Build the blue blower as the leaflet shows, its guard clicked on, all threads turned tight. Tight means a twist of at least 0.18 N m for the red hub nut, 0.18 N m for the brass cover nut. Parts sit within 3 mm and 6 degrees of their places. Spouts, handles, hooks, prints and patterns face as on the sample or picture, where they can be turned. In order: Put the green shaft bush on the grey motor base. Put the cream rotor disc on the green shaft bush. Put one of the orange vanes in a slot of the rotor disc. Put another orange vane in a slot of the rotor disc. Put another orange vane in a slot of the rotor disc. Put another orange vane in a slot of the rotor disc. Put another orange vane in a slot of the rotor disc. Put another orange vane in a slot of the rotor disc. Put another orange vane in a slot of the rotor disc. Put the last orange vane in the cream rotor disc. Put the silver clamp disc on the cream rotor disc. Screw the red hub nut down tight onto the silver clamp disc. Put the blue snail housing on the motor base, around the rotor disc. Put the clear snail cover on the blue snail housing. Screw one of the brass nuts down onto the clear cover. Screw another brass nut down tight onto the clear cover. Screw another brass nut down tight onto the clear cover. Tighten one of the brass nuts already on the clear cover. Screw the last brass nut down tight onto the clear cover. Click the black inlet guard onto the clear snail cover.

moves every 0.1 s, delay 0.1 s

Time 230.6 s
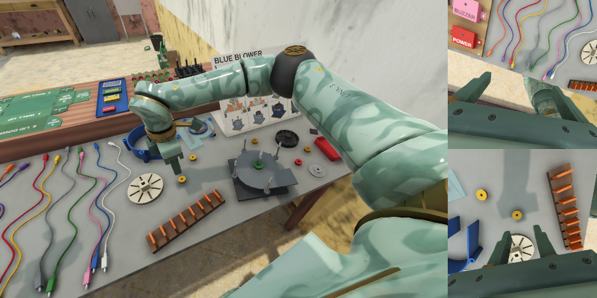C547 R461610328502600499552498414041e534540337 L378563264500600501585500553110e373532196 E469547

R447523493501492502500
R456520494501493502500
R468515496501495501500
R480510498500497501500
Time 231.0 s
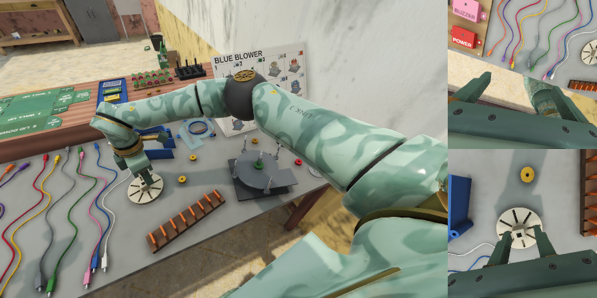C547 R440619324501600499561499421041e512547327 L378563264500600501585500553110e373532196 E469547

R490505499
R497502500
hold
hold
R501508501501500500500
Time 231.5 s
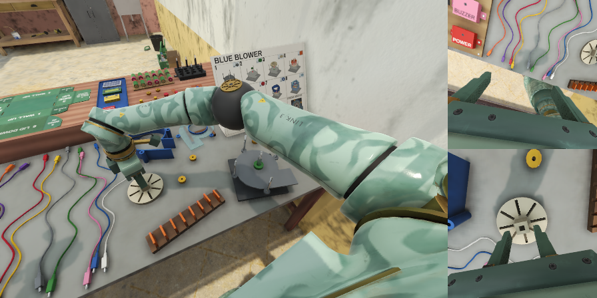C547 R435621324500600499562499422041e506550323 L378563264500600501585500553110e373532196 E469547

R501516500
R500518500
R500517500
R500512499
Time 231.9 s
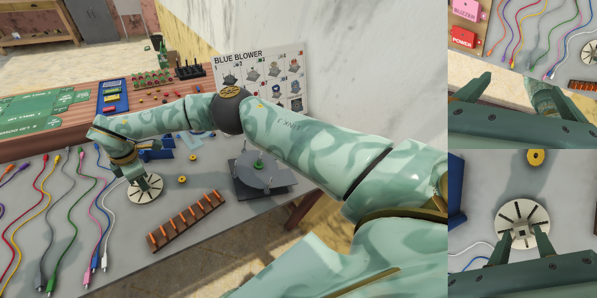C547 R435626324501600500562500422041e506553322 L378563264500600501585500553110e373532196 E469547

R501507499
R501503500
hold
hold
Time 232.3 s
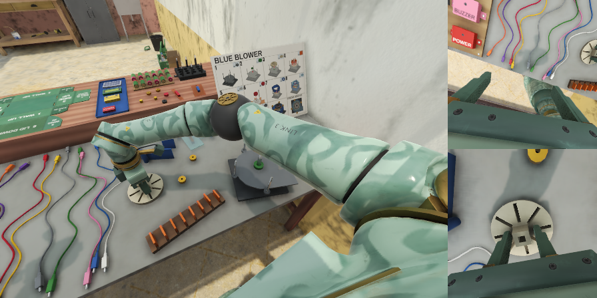C547 R436630324500600500562500422041e505556321 L378563264500600501585500553110e373532196 E469547

R500499500500500500460
hold
hold
hold
